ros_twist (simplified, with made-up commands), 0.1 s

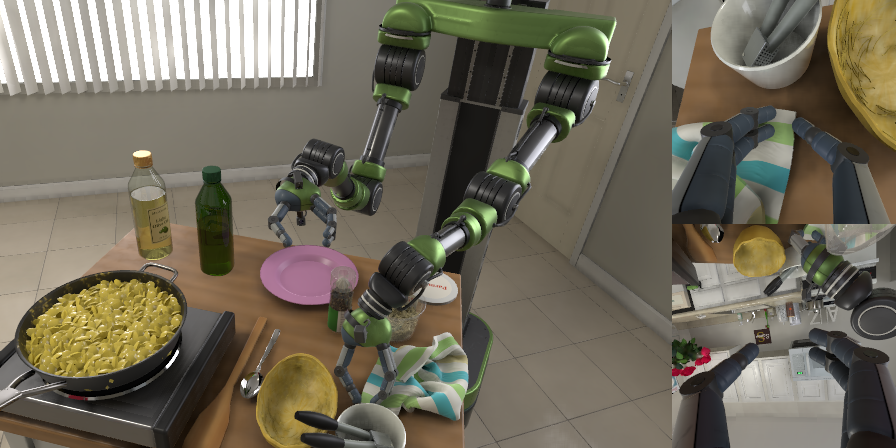R 771 -139 230, 76 60 -24, -61 79 6, 55, tips 0 -37 145, 12 35 147, -12 35 147. L 876 47 21, 54 31 -78, 19 -95 -24, 18, tips 0 18 145, 12 -17 147, -12 -17 147. Camera 1449 206 725, -79 -34 -52, -43 90 7

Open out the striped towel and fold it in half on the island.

right_twist: {linear: {x: 0.000, y: 0.000, z: 0.000}, angular: {x: 0.00, y: 0.00, z: 0.00}}
right_gripper: {position: 0.055}
right_thumb: {thumb_x: 0.000, thumb_y: 0.000, thumb_z: 0.000}
right_index: {index_x: 0.000, index_y: 0.000, index_z: 0.000}
right_middle: {middle_x: 0.000, middle_y: 0.000, middle_z: 0.000}
left_twist: {linear: {x: 0.000, y: 0.000, z: 0.000}, angular: {x: 0.00, y: 0.00, z: 0.00}}
left_gripper: {position: 0.010}
left_thumb: {thumb_x: 0.000, thumb_y: -0.012, thumb_z: 0.010}
left_index: {index_x: 0.000, index_y: 0.013, index_z: 0.003}
left_middle: {middle_x: 0.000, middle_y: 0.012, middle_z: 0.003}
